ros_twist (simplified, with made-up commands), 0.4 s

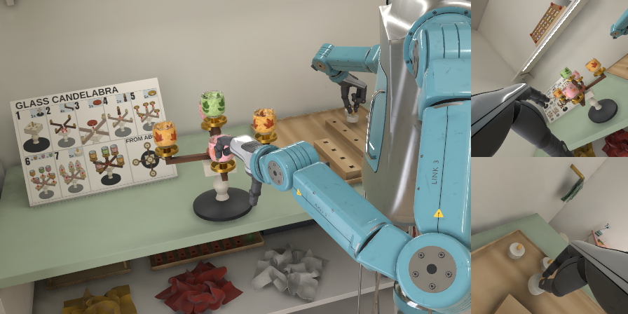R 152 -724 62, 0 0 -100, -90 -44 0, 0, tips 15 36 125, 16 54 126, 7 44 67. L 389 107 254, 38 -42 -83, -55 61 -56, 96, tips 15 12 123, 21 -106 124, 4 -106 125. Base. Camera 195 1049 763, 18 -88 -44, -98 -17 -8

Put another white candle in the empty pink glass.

right_twist: {linear: {x: 0.161, y: 0.021, z: 0.154}, angular: {x: -0.01, y: 0.00, z: 0.57}}
right_gripper: {position: 0.000}
right_thumb: {thumb_x: 0.000, thumb_y: -0.002, thumb_z: 0.001}
right_index: {index_x: 0.000, index_y: 0.006, index_z: 0.001}
right_middle: {middle_x: 0.000, middle_y: 0.000, middle_z: 0.003}
left_twist: {linear: {x: 0.000, y: 0.000, z: 0.000}, angular: {x: 0.00, y: 0.00, z: 0.00}}
left_gripper: {position: 0.096}
left_thumb: {thumb_x: 0.000, thumb_y: 0.000, thumb_z: 0.000}
left_index: {index_x: 0.000, index_y: 0.000, index_z: 0.000}
left_middle: {middle_x: 0.000, middle_y: 0.000, middle_z: 0.000}
cmd_vel: {linear: {x: 0.000, y: 0.000}, angular: {z: 0.000}}
